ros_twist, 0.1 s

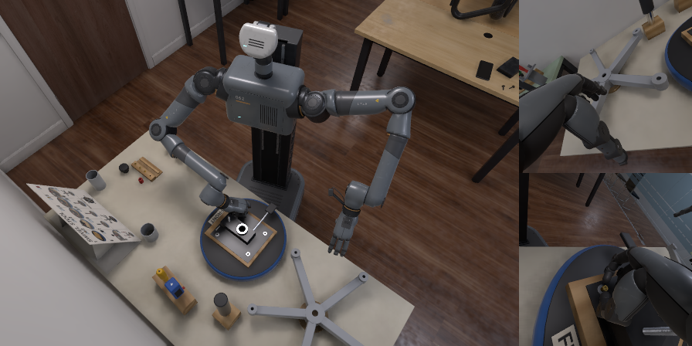R 383 -1 73, 0 0 -100, -36 93 0, 6, tips 17 30 107, 25 63 109, 6 44 74, -13 40 66. L 420 427 201, -1 0 -100, -100 0 1, 96, tips 17 13 122, 29 -106 123, 6 -107 125, -18 -107 121. Base. Camera 1021 329 1516, -50 -18 -84, -33 94 -1

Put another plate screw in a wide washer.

right_twist: {linear: {x: -0.002, y: -0.008, z: 0.079}, angular: {x: 0.00, y: 0.00, z: 0.00}}
right_gripper: {position: 0.006}
right_thumb: {thumb_x: 0.000, thumb_y: 0.000, thumb_z: 0.000}
right_index: {index_x: 0.000, index_y: 0.000, index_z: 0.000}
right_middle: {middle_x: 0.000, middle_y: 0.000, middle_z: 0.000}
right_ring: {ring_x: 0.000, ring_y: 0.000, ring_z: 0.000}
left_twist: {linear: {x: 0.000, y: 0.000, z: 0.000}, angular: {x: 0.00, y: 0.00, z: 0.00}}
left_gripper: {position: 0.096}
left_thumb: {thumb_x: 0.000, thumb_y: 0.000, thumb_z: 0.000}
left_index: {index_x: 0.000, index_y: 0.000, index_z: 0.000}
left_middle: {middle_x: 0.000, middle_y: 0.000, middle_z: 0.000}
left_ring: {ring_x: 0.000, ring_y: 0.000, ring_z: 0.000}
cmd_vel: {linear: {x: 0.000, y: 0.000}, angular: {z: 0.00}}
